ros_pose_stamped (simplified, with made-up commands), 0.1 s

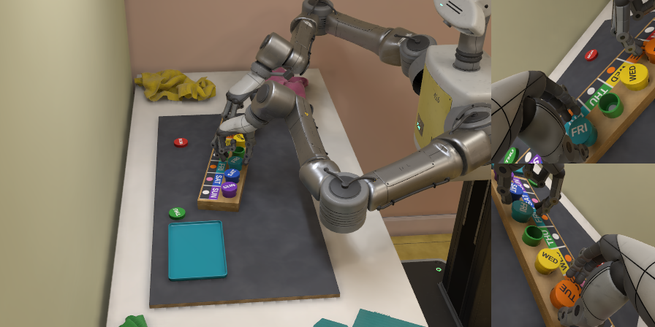R 614 -168 75, 1 1 -100, 92 40 1, 45, tips 14 20 134, 26 81 136, 7 81 136, -11 44 65. L 652 14 75, 2 0 -100, -90 44 -2, 44, tips 13 -19 134, 26 -80 136, 7 -79 136, -11 -45 64. Base. Camera 748 1506 1015, -7 -84 -54, -100 8 0
right_pose: {position: {x: 0.6141, y: -0.1676, z: 0.0746}, orientation: {x: 0.547, y: 0.837, z: 0.006, w: 0.002}}
right_gripper: {position: 0.0445}
right_thumb: {thumb_x: 0.0136, thumb_y: 0.0204, thumb_z: 0.1341}
right_index: {index_x: 0.0258, index_y: 0.0815, index_z: 0.1359}
right_middle: {middle_x: 0.0066, middle_y: 0.0808, middle_z: 0.1355}
right_ring: {ring_x: -0.0107, ring_y: 0.0444, ring_z: 0.0651}
left_pose: {position: {x: 0.6518, y: 0.0143, z: 0.0750}, orientation: {x: -0.527, y: 0.850, z: -0.006, w: 0.009}}
left_gripper: {position: 0.0437}
left_thumb: {thumb_x: 0.0134, thumb_y: -0.0194, thumb_z: 0.1342}
left_index: {index_x: 0.0263, index_y: -0.0797, index_z: 0.1360}
left_middle: {middle_x: 0.0067, middle_y: -0.0789, middle_z: 0.1356}
left_ring: {ring_x: -0.0108, ring_y: -0.0448, ring_z: 0.0645}
base: {forward: 0.0000, left: 0.0000, turn_left: 0.000}

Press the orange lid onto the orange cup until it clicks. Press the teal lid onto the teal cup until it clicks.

right_pose: {position: {x: 0.5996, y: -0.1736, z: 0.0854}, orientation: {x: 0.547, y: 0.837, z: 0.000, w: -0.003}}
right_gripper: {position: 0.0489}
right_thumb: {thumb_x: 0.0131, thumb_y: 0.0181, thumb_z: 0.1341}
right_index: {index_x: 0.0258, index_y: 0.0836, index_z: 0.1358}
right_middle: {middle_x: 0.0065, middle_y: 0.0827, middle_z: 0.1355}
right_ring: {ring_x: -0.0107, ring_y: 0.0434, ring_z: 0.0700}
left_pose: {position: {x: 0.6372, y: 0.0206, z: 0.0851}, orientation: {x: -0.527, y: 0.850, z: 0.000, w: 0.000}}
left_gripper: {position: 0.0498}
left_thumb: {thumb_x: 0.0134, thumb_y: -0.0179, thumb_z: 0.1337}
left_index: {index_x: 0.0262, index_y: -0.0841, index_z: 0.1359}
left_middle: {middle_x: 0.0067, middle_y: -0.0833, middle_z: 0.1356}
left_ring: {ring_x: -0.0108, ring_y: -0.0437, ring_z: 0.0697}
base: {forward: -0.0001, left: 0.0000, turn_left: 0.000}
